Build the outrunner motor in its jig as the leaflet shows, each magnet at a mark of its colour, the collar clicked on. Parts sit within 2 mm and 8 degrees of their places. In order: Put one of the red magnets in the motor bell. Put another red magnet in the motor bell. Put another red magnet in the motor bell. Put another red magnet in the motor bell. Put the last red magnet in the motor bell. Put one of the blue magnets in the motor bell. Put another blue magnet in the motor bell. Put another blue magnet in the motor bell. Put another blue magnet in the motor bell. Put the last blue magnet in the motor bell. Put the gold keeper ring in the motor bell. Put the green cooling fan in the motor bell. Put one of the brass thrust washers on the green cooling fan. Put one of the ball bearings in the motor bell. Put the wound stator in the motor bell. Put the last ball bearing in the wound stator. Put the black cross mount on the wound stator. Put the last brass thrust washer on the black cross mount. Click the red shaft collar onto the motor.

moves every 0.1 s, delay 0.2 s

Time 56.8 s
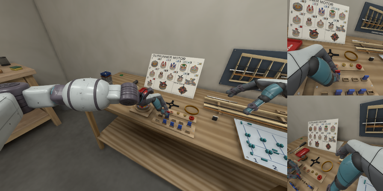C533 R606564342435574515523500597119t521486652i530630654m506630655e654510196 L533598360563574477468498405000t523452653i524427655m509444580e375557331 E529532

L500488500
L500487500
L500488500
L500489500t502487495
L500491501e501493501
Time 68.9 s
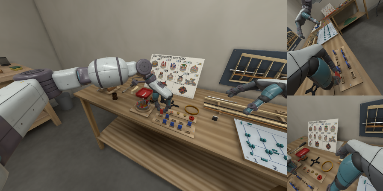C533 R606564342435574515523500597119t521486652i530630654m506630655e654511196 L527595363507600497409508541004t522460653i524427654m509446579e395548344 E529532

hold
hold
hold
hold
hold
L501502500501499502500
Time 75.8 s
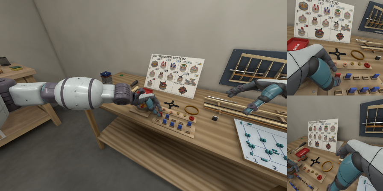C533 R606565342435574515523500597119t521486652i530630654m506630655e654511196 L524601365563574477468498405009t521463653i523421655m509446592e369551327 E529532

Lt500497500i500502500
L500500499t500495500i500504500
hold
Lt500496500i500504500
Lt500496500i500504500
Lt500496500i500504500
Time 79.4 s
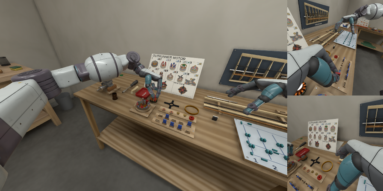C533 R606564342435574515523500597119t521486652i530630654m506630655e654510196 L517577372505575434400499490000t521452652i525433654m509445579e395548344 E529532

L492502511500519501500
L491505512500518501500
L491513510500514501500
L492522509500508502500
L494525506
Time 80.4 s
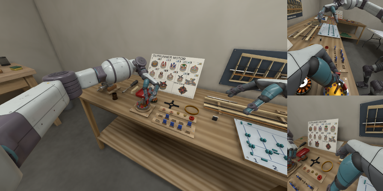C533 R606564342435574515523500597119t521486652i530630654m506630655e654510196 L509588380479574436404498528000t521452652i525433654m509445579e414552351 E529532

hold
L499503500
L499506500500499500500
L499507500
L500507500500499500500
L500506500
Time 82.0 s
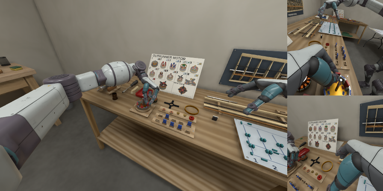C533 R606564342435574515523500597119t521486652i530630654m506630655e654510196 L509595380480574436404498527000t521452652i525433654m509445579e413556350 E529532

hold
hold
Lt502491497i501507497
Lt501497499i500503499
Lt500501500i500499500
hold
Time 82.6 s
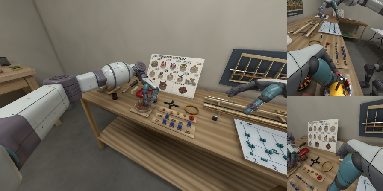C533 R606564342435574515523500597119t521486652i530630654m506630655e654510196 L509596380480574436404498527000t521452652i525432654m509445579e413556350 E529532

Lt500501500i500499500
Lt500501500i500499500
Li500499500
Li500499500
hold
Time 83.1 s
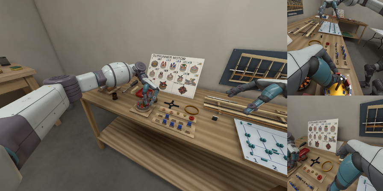C533 R606564342435574515523500597119t521486652i530630654m506630655e654510196 L509596380480574436404498527000t521455653i525430655m509445579e413556350 E529532

hold
Lt500501500i499498500
Li499497500
Li500498500
Li500499500m500500501
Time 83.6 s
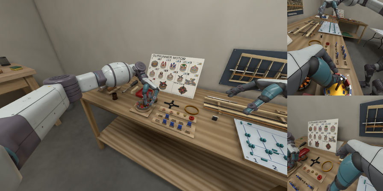C533 R606564342435574515523500597119t521486652i530630654m506630655e654510196 L509596380480574436404498527000t521455653i524429654m509445579e413556350 E529532

L501497501t501501500i500499500m500502504
L502490502t500502500m500501509e502493501
L504480503i499498500m500500506e504490502
L505469503m500500504e504486502
L503466506502500499500m500500503e503484502
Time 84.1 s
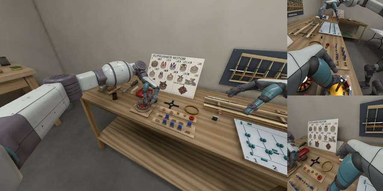C533 R606564342435574515523500597119t521486652i530630654m506630655e654511196 L510593380480574436404498527000t521457653i524427654m509446585e414555350 E529532

L499470510505501499500m500500503
L496479512509502498500m500500503
L495489513514503497500m500500503
L494495513518504497500
L495498512518504497500m500500503
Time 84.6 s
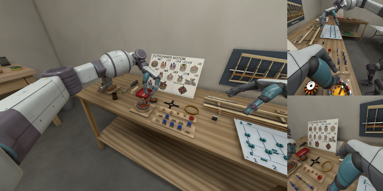C533 R606564342435574515523500597119t521486652i530630654m506630655e654510196 L510579386481581444404497528002t521458653i524425655m509446590e415548351 E529532

L495498510518504496500
L495498510518504496500e482491494
L495498510519503496500e481491494
L495499510518503496500e482495494
L495500510518504496500e481495493
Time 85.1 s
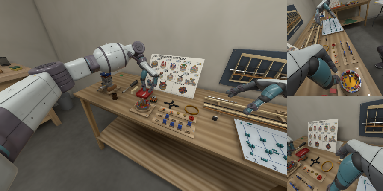C533 R606564342435574515523500597119t521486652i530630654m506630655e654511196 L507579393484596476406493533001t521458653i524425655m509446593e408543349 E529532

L495500510518504496500e480497492
L494502511518503497500
L494507513517503497500
L495516512512503497500
L496525509
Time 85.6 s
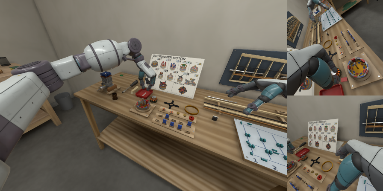C533 R606564342435574515523500597119t521486652i530630654m506630655e654511196 L505579400490599510408487536001t521458653i524425655m509446593e398541346 E529532

L498530506
L499532503e498509499
L500529500501500500500e498508499
L500524499e498506499
L500515499e500505500
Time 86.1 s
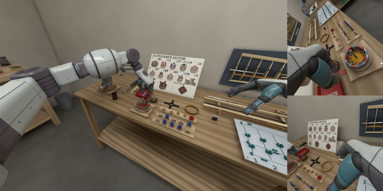C533 R606564342435574515523500597119t521486652i530630654m506630655e654510196 L503594404492598518408486537001t521458653i524425655m509446593e395546344 E529532

L500506500e499504499
L500502500e500501500
hold
hold
L499504499
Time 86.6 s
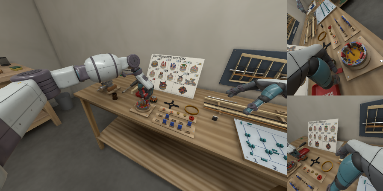C533 R606564342435574515523500597119t521486652i530630654m506630655e654510196 L503599404492598519408486537001t521458653i524425655m509446593e394548343 E529532

L499508499
L499509499
L500507500
L500506500
L499506500
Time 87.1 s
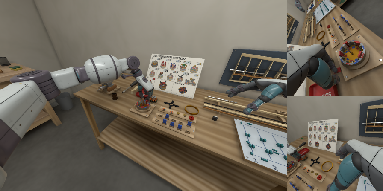C533 R606564342435574515523500597119t521486652i530630654m506630655e654510196 L503602404492598518408486537001t521458653i524425655m509446593e394549343 E529532

L495506502i500499501
L491506505
L488506507
L488506507
L488506506i499497501
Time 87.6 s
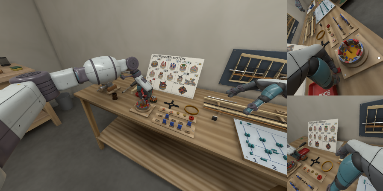C533 R606564342435574516523500597119t521486652i530630654m506630655e654511196 L501603405493598519408487537000t521458653i524428654m509446593e393550343 E529532

L488506506i499496501
L489506506
L490506506i499495501e496497498
L493506504
L496506502i499495502
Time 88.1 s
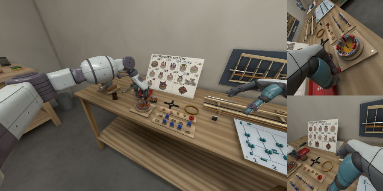C533 R606564342435574516523500597119t521486652i530630654m506630655e654511196 L496603408493598518408487537001t521458653i524428654m509446593e391550342 E529532

Li499495502
hold
Li499494501
L498505502
L496503503
L491503505
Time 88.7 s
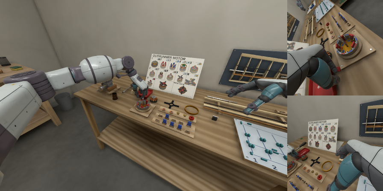C533 R606564342435574516523500597119t521486652i530630654m506630655e654511196 L495603409493598519408487536001t521458653i524427655m509446593e390549342 E529532

L487503507
L484504508i500499500
L484502507500499500500i500502499
L485500503500496500500i500504499
L487500500500492501500
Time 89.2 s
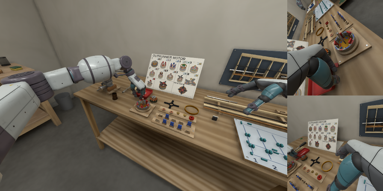C533 R606564342435574515523500597119t521486652i530630654m506630655e654510196 L490603411493598518408486537004t521458653i523421656m509446593e388549340 E529532

L489500498500489501500i500502500
L491499496500487500500
L493500496500486500500
L493500496500485500500e486494491
L494500496500485499500
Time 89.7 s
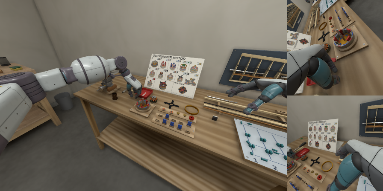C533 R606564342435574515523500597119t521486652i530630654m506630655e654510196 L483603411490598517403486521002t521458653i524425655m509446593e382549337 E529532

L494499496501486499500
L495501496500486500500
L494500496500486500500
L494500496500486500500
L494500496500486500500
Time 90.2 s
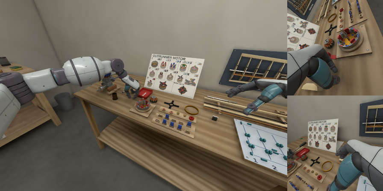C533 R606565342435574515523500597119t521486652i530630654m506630655e654511196 L479604409486598513401486494002t521458653i524425655m509446593e375548332 E529532

L494500496500486500500
L494500497500486500500
L494500496501485500500
L493500496501485500500
L492499495500486500500
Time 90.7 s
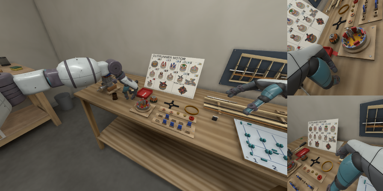C533 R606565342435574515523500597119t521486652i530630654m506630655e654511196 L476604406483598508406486468002t521458653i524425655m509446593e370547329 E529532

L492500495500488500500
L495500497500493500500e495496496
hold
hold
hold
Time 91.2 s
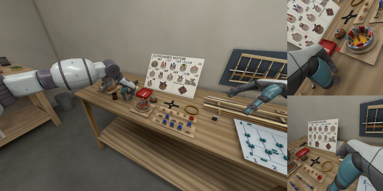C533 R606564342435574515523500597119t521486652i530630654m506630655e654511196 L472604404481598505416486447002t521458653i524425655m509446593e366546325 E529532

L502495501500502500500
L504490502500505500500
L507491504500511500500
L509496506500516500500
L508499506500518500500
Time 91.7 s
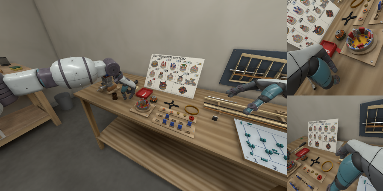C533 R606564342435574515523500597119t521486652i530630654m506630655e654510196 L473601404481598505414486450002t521458653i524425655m509446593e367545326 E529532

L507500505500519500500
L507500504500519500500
L507499504500518500500
L507499504499518500500e512499509
L507499505499519500500
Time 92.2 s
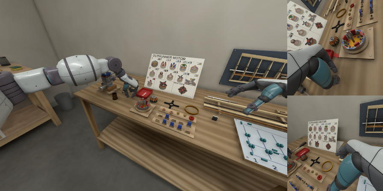C533 R606564342435574515523500597119t521486652i530630654m506630655e654510196 L477600407484598512403487481002t521458653i524425655m509446593e372546330 E529532

L507499505500519500500
L508500504500519501500
L508500505500518501500
L510500504500517500500
L515500502500513500500
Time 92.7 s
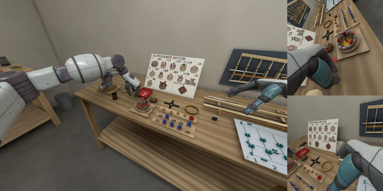C533 R606564342435574515523500597119t521486652i530630654m506630655e654510196 L481599410489598516402486516002t521458653i524425655m509446593e379547335 E529532

L519501499500508500500e517499510
L523502495500504500500e514498508
L523502492
L517505493
L509508496
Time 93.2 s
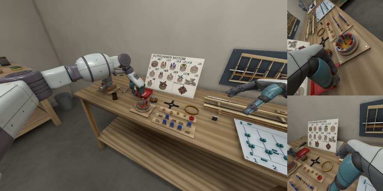C533 R606564342435574515523500597119t521486652i530630654m506630655e654510196 L490600410493598518408487536002t521458653i524425655m509446593e388548340 E529532

L503510499
L499509500
L494506503
L489506506
L486506507
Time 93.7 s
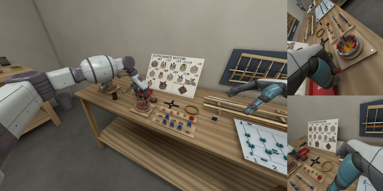C533 R606564342435574515523500597119t521486652i530630654m506630655e654510196 L496603408493598519408487536002t521458653i524426655m509446593e390549342 E529532

L486506507i500499500
L486506507i500498500
L486505506
L486505504500497501500i499496501
L487502502500495501500i499497501e491496495
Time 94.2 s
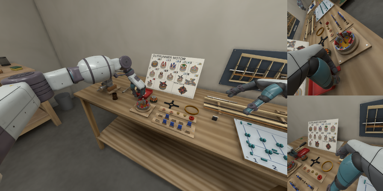C533 R606564342435574516523500597119t521486652i530630654m506630655e654511196 L490603411494598518408487536000t521458653i524428654m509446593e388550341 E529532

L487501499500491501500e487493493
L489501498500487500500e484495491
L491502497500486500500
L492501497500486500500
L493501496500486500500i500501500
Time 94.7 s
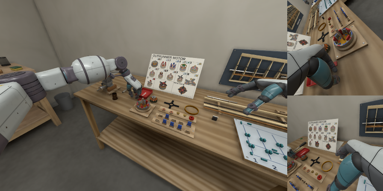C533 R606564342435574515523500597119t521486652i530630654m506630655e654511196 L483604412491598517404487524002t521458653i523424655m509446593e382548337 E529532

L493501496500485500500
L493501496500485501500i500502499
L493501497500486501500
L493501497500486500500
L494501496500485500500
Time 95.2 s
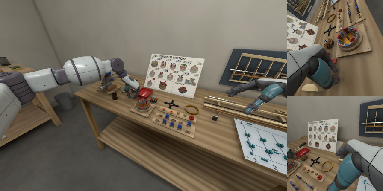C533 R606564342435574515523500597119t521486652i530630654m506630655e654510196 L479603409486598514401486497002t521458653i524425655m509446593e376547333 E529532

L494500496500485500500
L494500496500486500500
L493500496501486500500
L492500496501486500500
L492500495500486500500e490495492
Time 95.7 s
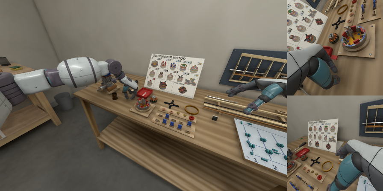C533 R606564342435574515523500597119t521486652i530630654m506630655e654510196 L476604407483598509405486471001t521458653i524426654m509446593e371547329 E529532

L492500495500488500500
L495500497500493500500
hold
hold
L502494501500501500500t500504500i499497500
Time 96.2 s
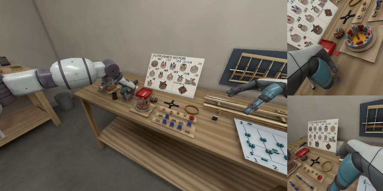C533 R606564342435574515523500597119t521486652i530630654m506630655e654510196 L472604405481598505414486450001t521458653i524426654m509446593e366545325 E529532

L504488501500503500500t500507500i499492500
L507489502499510498500i499493500
L510496503498516497500i499496500
L509500504499518497500
L509500504499518497500
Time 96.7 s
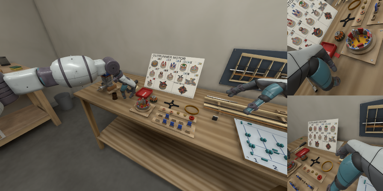C533 R606564342435574515523500597119t521486652i530630654m506630655e654510196 L474600405483598506411487456010t521463653i523420654m509446593e367545326 E529532

L508499503498518497500
L508499502498518497500
L507499502499518496500e512501509
L508500503498518496500
L507500504498518497500
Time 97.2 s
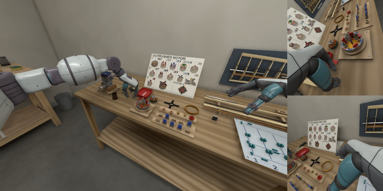C533 R606564342435574515523500597119t521486652i530630654m506630655e654510196 L479599407491599508401492489012t521464653i523419655m509446593e372547330 E529532

L507501503498518497500
L508500503499518497500
L509500503499518497500
L510500503499518498500
L512500502498517498500e523501513
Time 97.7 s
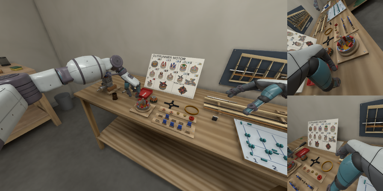C533 R606565342435574515523500597119t521486652i530630654m506630655e654511196 L483600408501600507403499524012t521464653i523419655m509446593e380550336 E529532

L517501500499512498500
L520504499499506499500
L516508498
L510510498
L503511499
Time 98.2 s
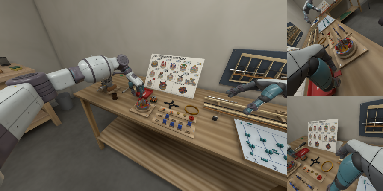C533 R606564342435574515523500597119t521486652i530630654m506630655e654510196 L491600409507600505412504548012t521465653i523419655m509446593e391552342 E529532

L500510500
L500506500
Lt500501501
hold
Lt501500501
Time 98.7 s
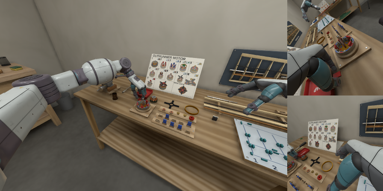C533 R606564342435574515523500597119t521486652i530630654m506630655e654511196 L494605409506600504412503548011t521464653i523419655m509446593e393554343 E529532

L500504500500500500500t501499500
Lt500496500i500504500
L500503501t500495500
hold
L500503500t500494500i500504501
Lt500494499i500504500
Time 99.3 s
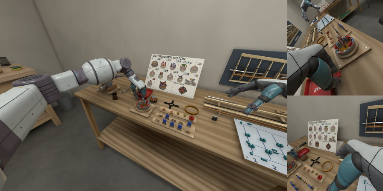C533 R606564342435574515523500597119t521486652i530630654m506630655e654511196 L494604409506600505412503548009t521463654i523422655m509446593e393553343 E529532

Lt501493499i501505500
Lt501493500i501507500
Lt501495500
Lt500495500
Lt501497499i501504499
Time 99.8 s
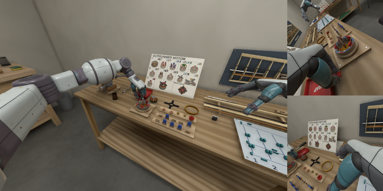C533 R606564342435574515523500597119t521486652i530630654m506630655e654511196 L494604409506600505412503548001t521458653i524428655m509446593e393553343 E529532

Lt501493498i501506498m500500497
Li501507497m500501496
L500502500t501492498i501507498
Lm500500496
Lm500500496
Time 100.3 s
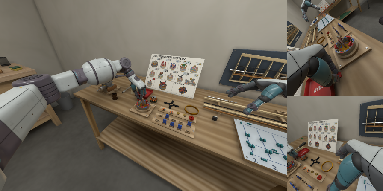C533 R606564342435574515523500597119t521486652i530630654m506630655e654511196 L494604409506600505412503548000t521453653i525434654m509446590e393553343 E529532

Lm500500496
Lm500500496
hold
Lm500499497
L499502501
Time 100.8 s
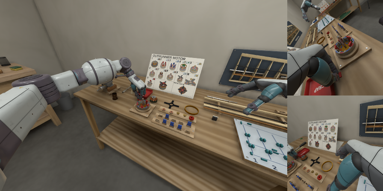C533 R606564342435574515523500597119t521486652i530630654m506630655e654511196 L494604409506600505412503548000t521452653i525435654m509446584e393553343 E529532

L495502502
L490502504i501504499m500499498
L487502506
L487502506
hold
L497502501
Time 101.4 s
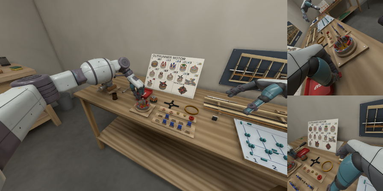C533 R606564342435574515523500597119t521486652i530630654m506630655e654511196 L491604410506600505412503548000t521451653i525435655m509445581e392554342 E529532

hold
hold
L495502499500495500500e490496495
L490502497500489500500
L488502496500486500500t501496499
L489502495500486500500
